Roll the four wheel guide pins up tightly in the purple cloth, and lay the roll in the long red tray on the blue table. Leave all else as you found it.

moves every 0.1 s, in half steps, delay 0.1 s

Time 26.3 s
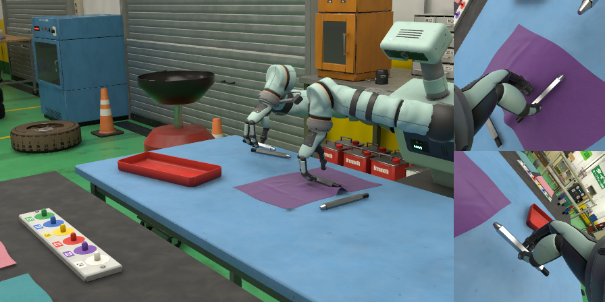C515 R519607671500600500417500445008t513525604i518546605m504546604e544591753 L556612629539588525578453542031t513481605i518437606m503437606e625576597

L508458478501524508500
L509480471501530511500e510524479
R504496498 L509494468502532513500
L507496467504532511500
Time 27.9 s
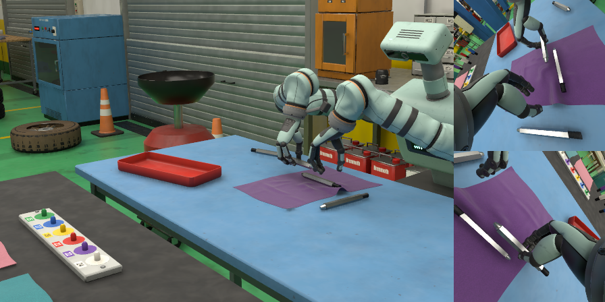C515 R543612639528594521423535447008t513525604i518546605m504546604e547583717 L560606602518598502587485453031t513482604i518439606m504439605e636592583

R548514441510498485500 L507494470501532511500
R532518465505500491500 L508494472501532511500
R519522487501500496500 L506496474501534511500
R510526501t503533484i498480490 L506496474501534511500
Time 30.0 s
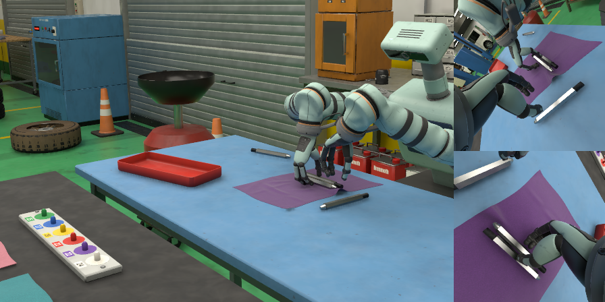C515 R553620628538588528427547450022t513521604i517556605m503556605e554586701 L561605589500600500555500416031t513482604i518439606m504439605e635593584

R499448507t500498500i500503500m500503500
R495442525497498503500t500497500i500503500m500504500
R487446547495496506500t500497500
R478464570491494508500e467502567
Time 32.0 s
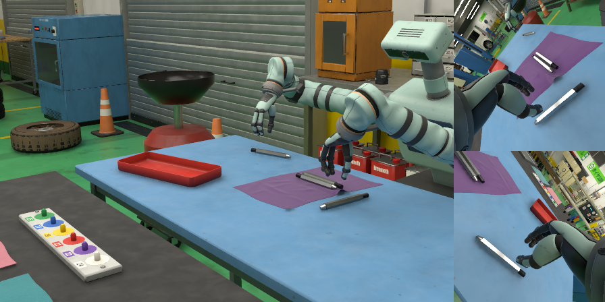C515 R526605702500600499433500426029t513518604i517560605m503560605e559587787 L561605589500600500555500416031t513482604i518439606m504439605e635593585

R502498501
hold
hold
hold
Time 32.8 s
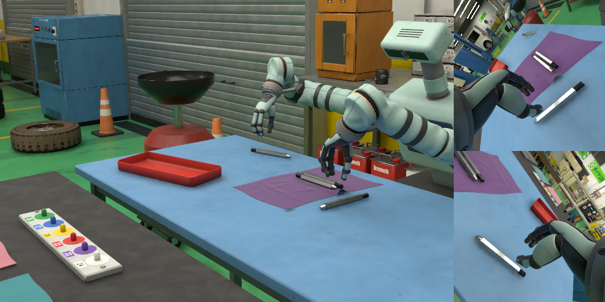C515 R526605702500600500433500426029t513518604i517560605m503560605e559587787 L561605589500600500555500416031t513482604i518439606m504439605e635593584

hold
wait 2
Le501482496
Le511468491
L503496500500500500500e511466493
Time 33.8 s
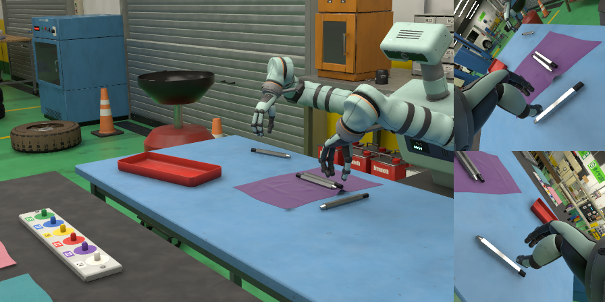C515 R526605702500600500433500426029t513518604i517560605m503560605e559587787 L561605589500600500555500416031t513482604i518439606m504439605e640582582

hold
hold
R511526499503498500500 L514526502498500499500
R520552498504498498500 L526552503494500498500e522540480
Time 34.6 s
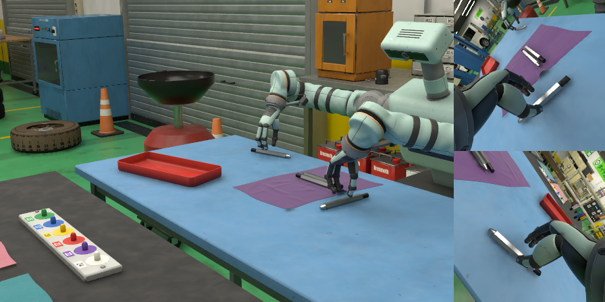C515 R529617701502600502434503425028t513519604i517560605m503560605e560591788 L565617589502600497555497416029t513482604i518440606m504440605e646589577

R503520503t500505500i500495500m500495500 L503520500t500494500i500507500m500505500
Rt500499500i500496500m500495500 L504508498t500494500i500506500m500505500
Ri500495500m500495500 Lt500500499m500505500
R500504500t500498500i500495500m500495500 Lt500502500i500507500m500505500
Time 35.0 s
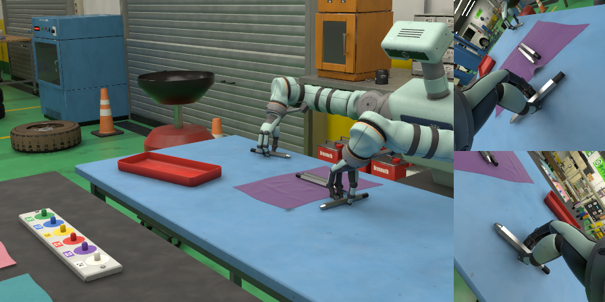C515 R530622702502600502434503425018t513523605i517555605m503552605e560593789 L566621590501600498555497416015t513476605i518448606m504447605e646591577

Ri500494500 Li500507500m500505500
Ri500494500m500500499 Lt500501500i500502499m500505500
Ri500493499 Lm500506500
Ri500491499m500501500 Lt501491498i500510497m500503499
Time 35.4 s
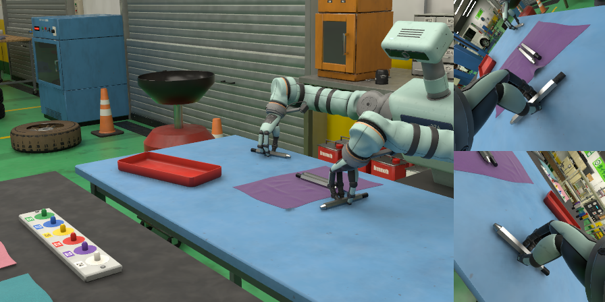C515 R529621701502600502434502425017t512522605i517553606m503550606e560593789 L565621590501600498555498416015t513478605i518450607m504451606e646591577

Ri500491499 Lt502477492i499519493m500505496
Rt500502499i500496499 Lt504466485i498524489m500509494
Rt501516496i499491496m500496498 Lt504463482i496523488m500510494
Rt503528489i499483491m500492496
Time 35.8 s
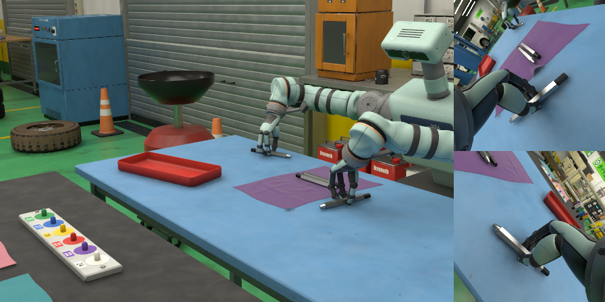C515 R529621701502600502434503425015t512521605i518547606m503551605e560593789 L565621590501600498555497416009t513477604i521456605m503454604e646591577

Rt505535483i499477487m501489494 Lt506464482
Rt505533484
Ri500477488m500491496 L500506497
hold
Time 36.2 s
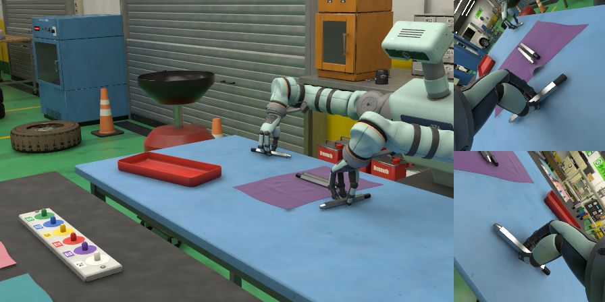C515 R530622702502600502434503425009t512526604i517546605m504548603e560593789 L566621590502600497555497416008t511476604i518456605m502454604e646591577

R500498500i499478488 L500500497
R500474500 L500478497
R501446498 L501450498500498500500
R506430487499502502500 L506428500499492502500
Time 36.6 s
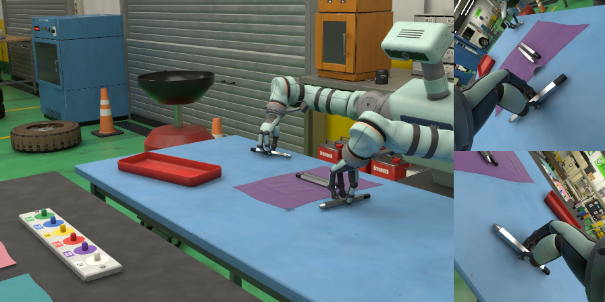C515 R529619701503600503434504425009t512525604i518546605m503547604e560590788 L565619589502600497555497416008t511476604i518455605m502454604e645589577

R511430468499504502500 L510428498499486502500
R515458439500506500500 L510456495502476501500
R516486409499508502500 L508486488502468501500
R518496395499510502500 L507498485500464500500
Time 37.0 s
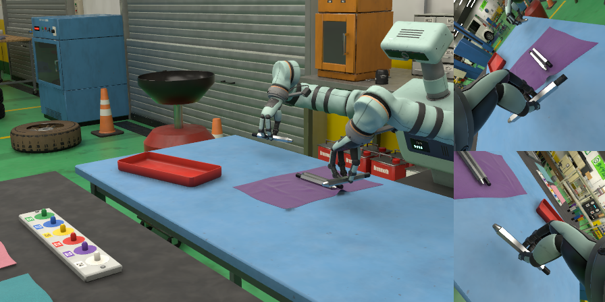C515 R531608691503600502431503428009t512525604i518546605m503547604e550591773 L566607588502600497567497425008t511476604i518455605m502454604e649584576

R520498396499510502500e456518384 L509496486500464500500
R520498399497508503500 L511494491500464503500
R520498399497508503500 L511494491500464503500
R520498399499510502500 L509496489500464500500e521490494
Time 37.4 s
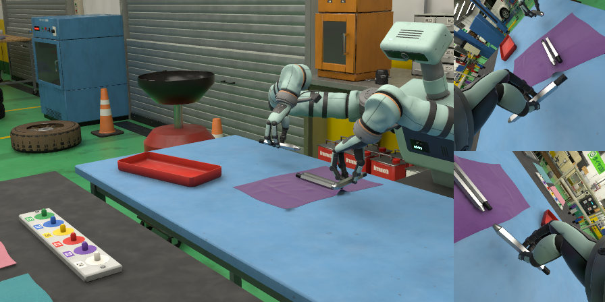C515 R535608668502600502426503433009t512525604i518546605m503547604e543592748 L568607585502600498585497447008t511476604i518455605m502454604e656582573

R520500399499510502500 L508496491502464501500e519484496
R518500398496510502500 L508496491500464503500e519488496
R519500401496510502500 L509494489499464502500e514496496
R519500401496510502500 L511494491500464500500e513494498
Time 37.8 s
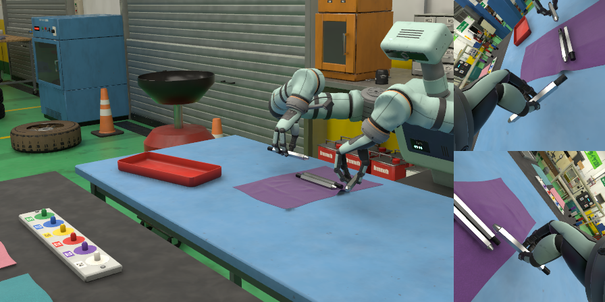C515 R539608645501600502421502439009t512525604i518546605m503547604e544590725 L569607583502600499596498473008t511476604i518455605m502454604e662579572

R517500402496510502500 L508494491500464500500
R517500415496508502500 L506494492499466502500
R513500432497506500500 L508496494499466502500
R507500464 L508494494500464503500
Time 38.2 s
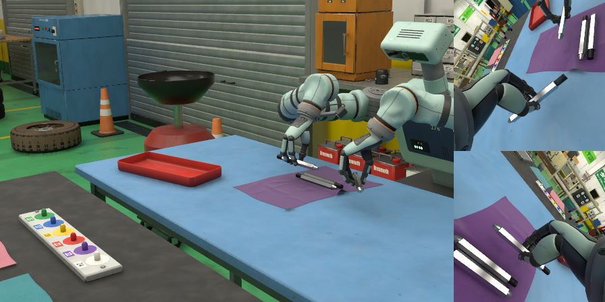C515 R543609624500600501417501444009t512525604i518546605m503547604e551588706 L571607580501600499600499500008t511476604i518455605m502454604e666577571

R502500491 L508494491502464501500
L506494492500464500500t508465482i498523487
R500498506499500502500 L506494492499464502500
L506494492499464502500
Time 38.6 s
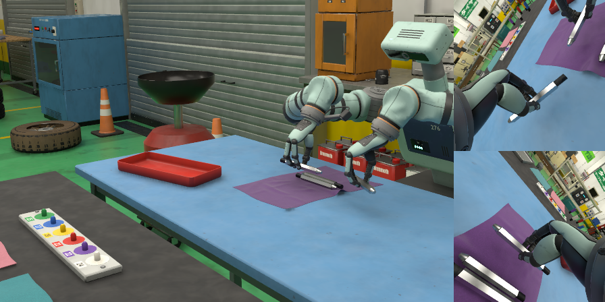C515 R543609621500600501417501445009t512525604i518546605m503547604e552588704 L572607578501600500597499525008t511476604i518455605m502454604e667575572

L508496491500466500500
L508494494500468500500
L507494495500472500500
hold
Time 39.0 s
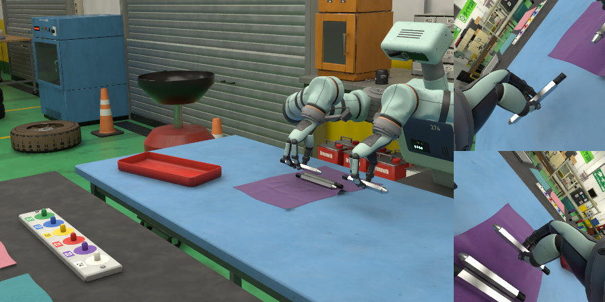C515 R543609621500600500417500445009t512525604i518546605m503547604e552588704 L573607575500600501586500552008t512476604i518455605m502454604e667572572

L502496501498496499500
hold
hold
Lm502509496
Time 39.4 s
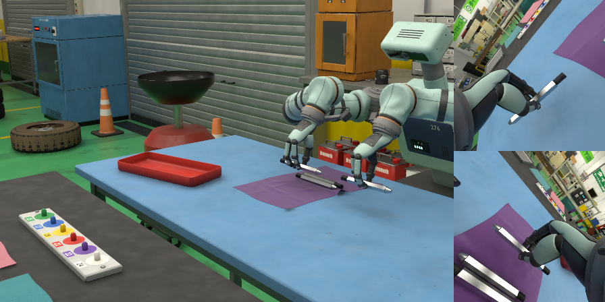C515 R543609621500600500417500445009t512525604i518546605m503547604e552588704 L574607574500600500583500555008t512476604i518455605m502454604e666572573

hold
R500494503 L500494506
R499494504 L499494507
hold
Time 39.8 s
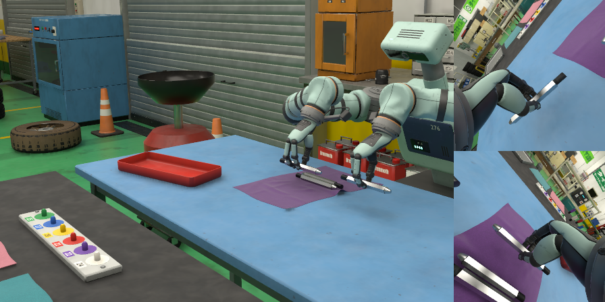C515 R543609621500600500417500445009t512525604i518546605m503547604e552588704 L573607575500600500583500555008t513476604i518455605m503454605e666571573

hold
hold
R506500505505502491500
R509504508510502482500
R512504510514502478500
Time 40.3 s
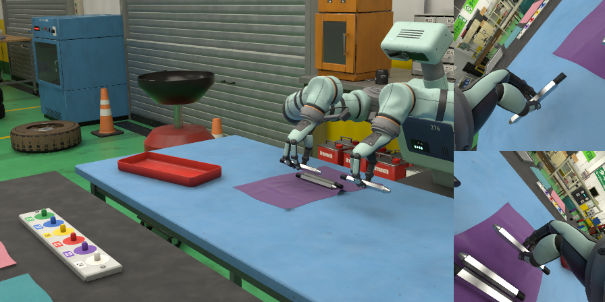C515 R543609621503600502416503445009t512525604i518546605m503547604e552588704 L573607575500600500583500555008t513476604i518455605m503454605e666571573

R512506510518502476500
R512506510518502476500
R514508512516502474500
R514506512516502474500
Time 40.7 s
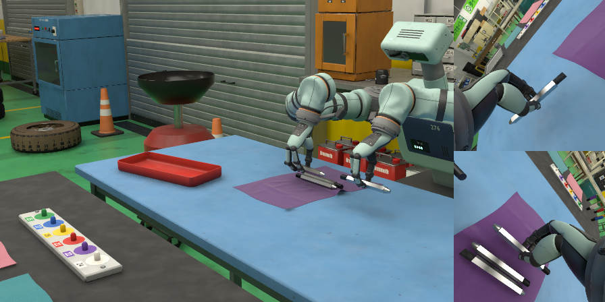C515 R546612623521597515418525448009t512525604i518546605m503547604e554586701 L573607575500600500583500555008t513476604i518455605m503454605e666571573

R512508510515502476500
R511514509511502483500
R508520509508500491500
R506524508504500495500 Lt506464482m501508496
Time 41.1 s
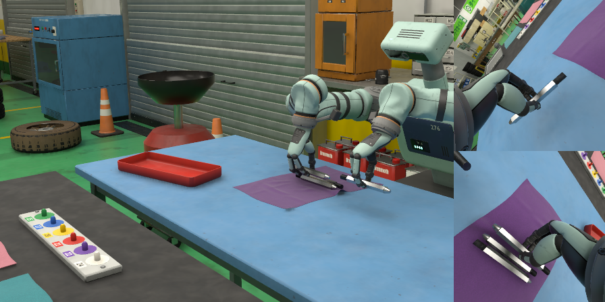C515 R549615625537590525423544454009t512525604i518546605m503547604e556585698 L573607575500600500583500555008t513476604i518455605m503454605e666571573

R505524507t503526490i499483492m501494498
R503512505t501509498i500494498m500498500
R500500503t500499500i501500500m500501500
Rt500499500i501501500
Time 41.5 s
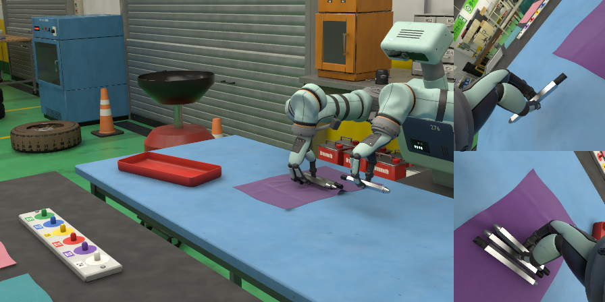C515 R550620626539588526424547454010t512525604i517546605m503548604e555588698 L573607575500600500583500555008t512475604i518455605m505454605e666571573

R500494503t500499499i500502499m500502499
Rt500498499i500502499m500502499
Rt500496500i500509500m500506501
Rt501498501m500506502
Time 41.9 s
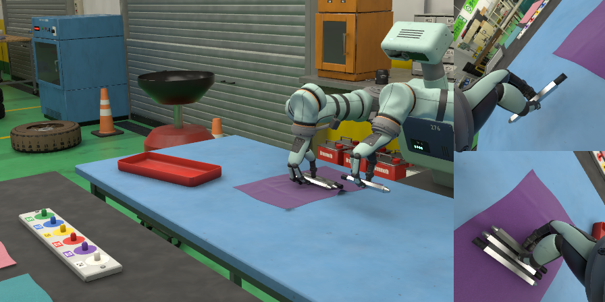C515 R549620626539588526424547455014t512523604i518549605m503550603e556588698 L573607575500600500583500555008t512475604i518455605m505454605e666571573

hold
Rm501503500
R502490504t500501500
R502468504i500502501
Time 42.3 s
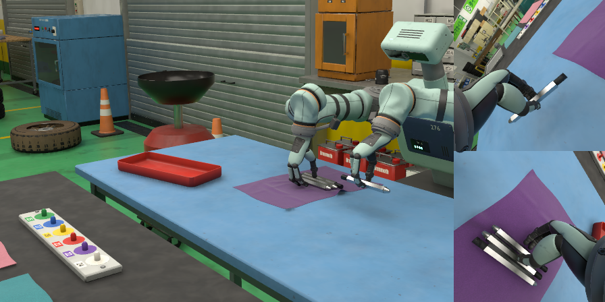C515 R550620626539588526424547454022t513521605i518556605m503556605e556588698 L573607575500600500583500555008t512475604i518455605m505454605e666571573

R501446508i500501501 L499496510
R501436527497500503500e495474512 L492498535502500501500
R500440550495500506500i500499500 L481500563503498503500
R496458576491498511500 L474502583503498503500
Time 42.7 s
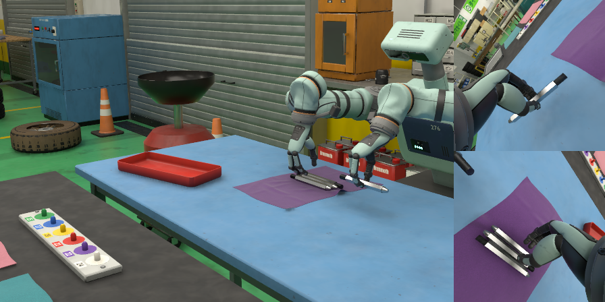C515 R550611628538589526424546454023t513522604i518557606m504557605e555582699 L572607578500600501583500555008t512475604i518455605m505454605e665571573

R497472594491498514500 L471502596505498504500e448488521
R499478601491498514500 L470504600505498504500
R499478601491498514500 L471502599505500504500
R499478601492500512500e481502599 L471504596505500504500
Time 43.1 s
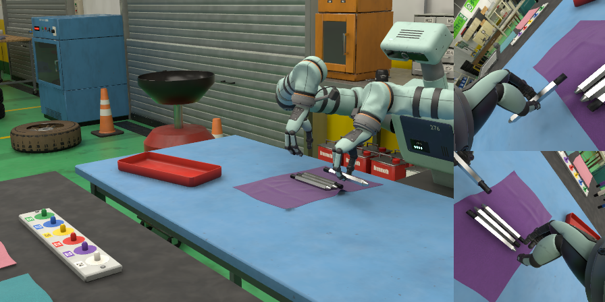C515 R548604646528594519420534450022t513522604i518556606m504557605e547580720 L565609598497600504582500557008t512475604i518455605m505454605e654569577

R499478601492500512500 L471504596506498502500
R497480600492498512500 L472504595507498504500
R498480598491498514500 L473504587t508464481m499508496
R500480599491498514500 L483510564503500503500
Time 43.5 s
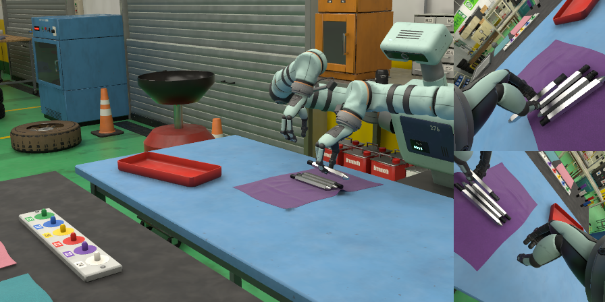C515 R547600668518598512418521447022t513522604i518556606m504557605e544579743 L558611619495600508582499558008t512475604i518455605m505454605e641567585

R500478599491498514500e523510603 L491518539503500503500
R500478597493500515500 L499524517
R499480594494500513500 L503526503t505473489i499517492m500505498
R500482584494498510500 L504514498t501492498i500505498m500502499
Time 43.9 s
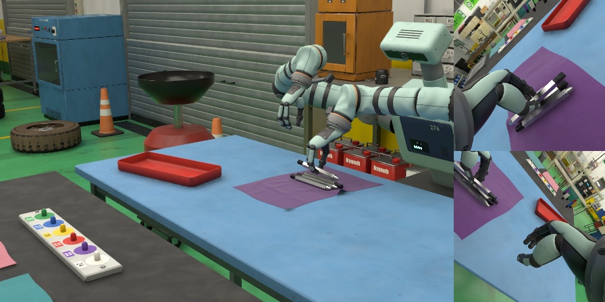C515 R546596689507600504416507446022t513522604i518556606m504557605e550579768 L555615629494599509582500558008t513475604i518455606m503454605e635568590

R501486567495498509500 Lt500501500i501500500m500499500
R500490537 L503494500t500501500i501499500m500498500
Lt500501500i500499500m500498500
Lt500502500i500498500m500497500
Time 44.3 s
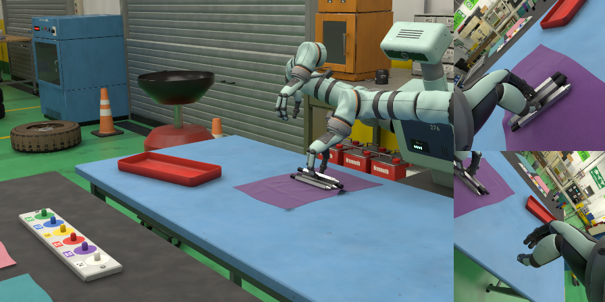C515 R545594703500600500417500444022t513522604i518556606m504557605e562576786 L555617629494599509582500558012t513478604i518453606m503453605e635569590

Lt500505499i500492499m500493500
Li500491499m500493500
Lt500502500
R504496501 Lt500499500m500497500
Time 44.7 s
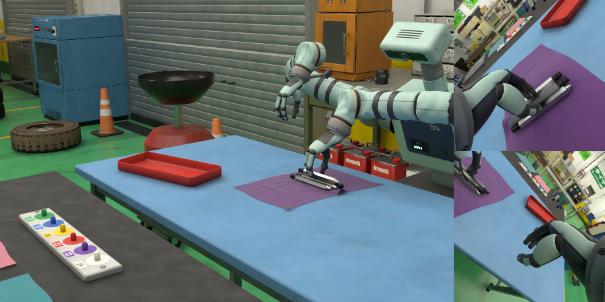C515 R545594703500600500417500444022t513522604i518556606m504557605e562576786 L555617629494599510582500558022t513482604i518447605m503446605e635569590

Lt500496500
R504498498 L504496498t500496500
R505498497 L504496495
R504496498
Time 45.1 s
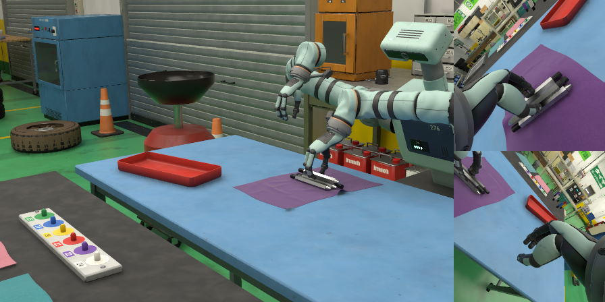C515 R545594703500600500417500445022t513522604i518556606m504557605e562576786 L555617629494599509582500558023t513480604i518443605m503444605e635569590

hold
hold
R515506473500498500500t500498500i500502500m500502501 L504474498
R528518445500496500500t500492500i500508500m500508501 L508454499t500503501i500496501m500495501
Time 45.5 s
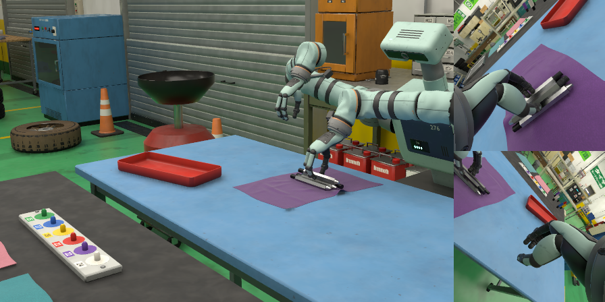C515 R545594703500600500417500445022t513522604i518556606m504557605e561576786 L555617628494599509582500558023t513479604i518443605m503444605e635569589

R536524426499494502500 L529456496498504499500t500507500i500492500m500492500
R541528417499492502500m500505500 L554468495494508498500t500507500
R545528412500492500500 L573482494493510496500
R545528412500492500500e461522391 L585496493494512495500
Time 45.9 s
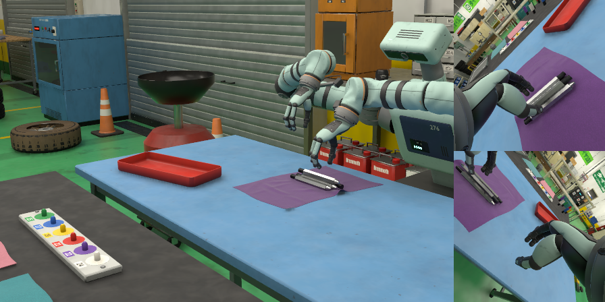C515 R552600688500600500419500441037t513515604i518564606m504564606e550580769 L561609628495600508583500555034t513484604i518437605m503437605e640564588

R545528412499492502500e469526390 L589502494494514495500
R544530414497492500500 L586504494491514495500
R538526424498492499500 L575504495494512495500
R529520441500494500500 L559502498495510496500
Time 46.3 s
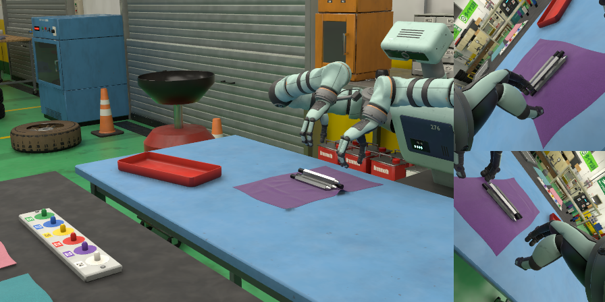C515 R561607668500600500423500436038t513514604i518564606m504564606e544584745 L580610626498600502588501547038t513486604i518435605m503436605e653562581

R517510467 L534500500
R506500492497498500500
L502498504500500497500
L500498503
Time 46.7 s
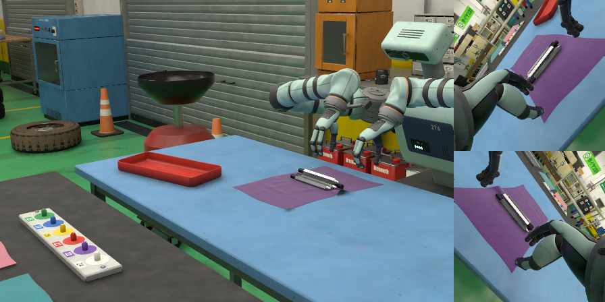C515 R566610660500600500425500434038t513514604i518564606m504564606e543585736 L588610626499600500590501543038t513486604i518435605m503436605e658561579

hold
hold
hold
hold
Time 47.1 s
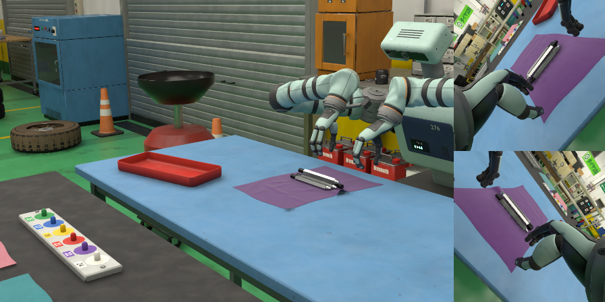C515 R565610660500600500425500434038t513514604i518564606m504564606e543585736 L588610626500600500590500543038t513486604i518435605m503436605e658561579

R499498502
hold
R502496501
hold
R501506498 L501506498
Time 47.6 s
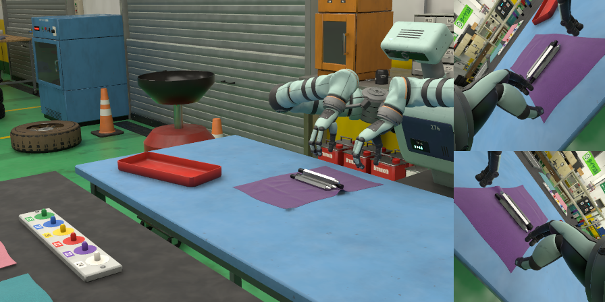C515 R565610660500600500425500434038t513514604i518564606m504564606e543585736 L587610626500600500590500543038t513486604i518435605m503436605e658561579

R498524496 L498524496
R497534495500502500500e498542490 L495534493
R497534495e497542495 L495534496
R500530497 L498530499
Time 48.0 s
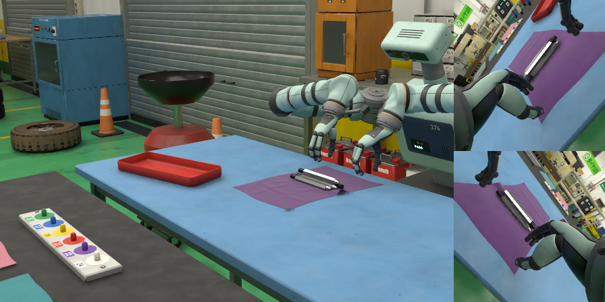C515 R564615659500600500425500434038t513514604i518564606m504564606e543590735 L587615625500600500590500543038t513486604i518435605m503436605e657564578

R502526501 L502526501
R503518503 L502518501
R503508503
hold
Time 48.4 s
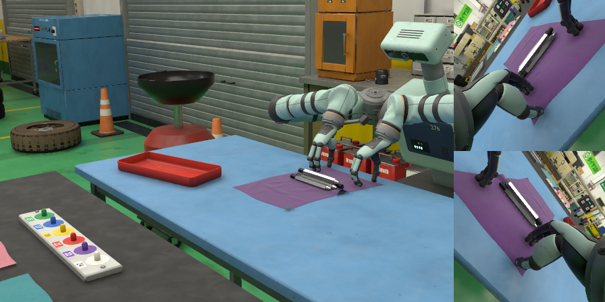C515 R564622659500600500424500435038t513514604i518564606m504564605e543595736 L586622624500600500590500543038t513486604i518436605m503436605e655568577

hold
Ri500500499
Rt500505500i500494500m500495500 L502502501t500495500i500504500m500504500
R500502500499500502500i500495500 L500504500497502503500
R498504499497500503500i500495500m500495500 Li500504500m500504500
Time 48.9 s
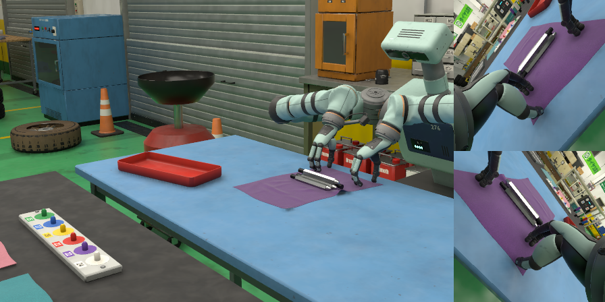C515 R564622659499600500424499435034t512516604i518562605m504562605e543595736 L586622624500600500591500543035t512485604i518437605m503438605e655568577

R498504499497500503500t500504500i500494500m500495500 L498504499497500503500t500495500i500504500m500504500
R497504497497500503500t500504500i500494500m500495500 L497506497497498503500i500504500m500504500
Ri500494500m500495500 L497506497i500504500m500504500
R497506497t501504500i500494500m500495500 L497506497499500502500t501495500i500504500m500504500
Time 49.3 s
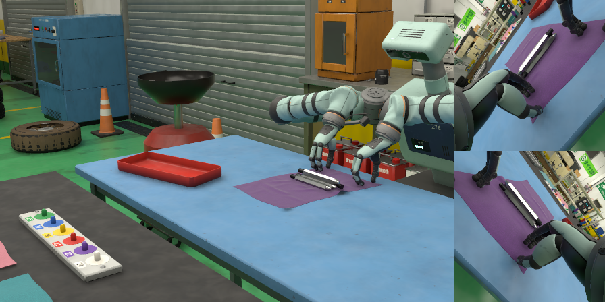C515 R564621658498600498425497434023t512519604i518554606m504555605e543596736 L586621624498600499590502543028t512484604i518443605m503443605e655568577

R497506497t501504500i500494500m500495500 L495506496i500504500m500504500
R497506497t501505500i500494500m500495500 Li500504500m500504500
R497506497i500494500m500495500 L497506497t501495500i500504500m500504500
R497504497t500505500i500494500m500495500 L497506497t501495500i500504500m500504500
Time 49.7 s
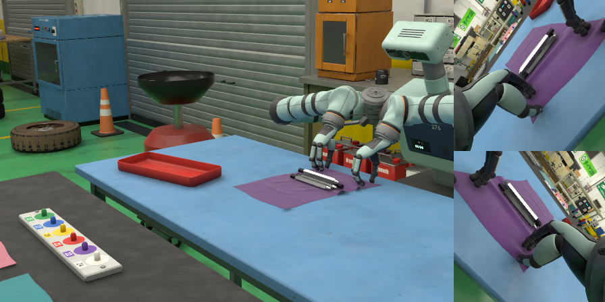C515 R563621658498600498425497434015t512521604i518548606m504550605e543596736 L585621624498600498591503542022t512482604i518447605m503447605e655568577

R497504497t500505500i500493499m500494500 L497506497t500494500i500504500m500504500
Rt500505500i500493498m500494499 L497506497t500494500i500504500m500504500
R498504499t501504500i500494498m500494499 Lt500494500i500504500m500504500
R497504497t501505500m500495500 L497506500t501494500i500504500m500504500
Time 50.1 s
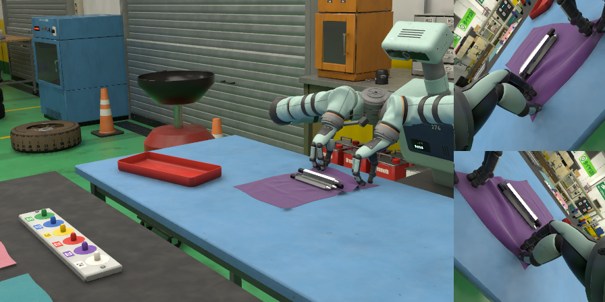C515 R563622658498600498425497435001t512527604i518540605m504542605e543596735 L585621624498600498591503542013t512478605i518452605m503453605e655568577

Rt500504500m500496500 L496506499t501493500i500505500m500504500
Rt500505500 Lt501493500i500505500m500504500
Rt501508498i499496499m500498499 Lt501493499i500505499m500505500
Rt503522492i497487494m501492496 Lt501493499i500505498m500505500
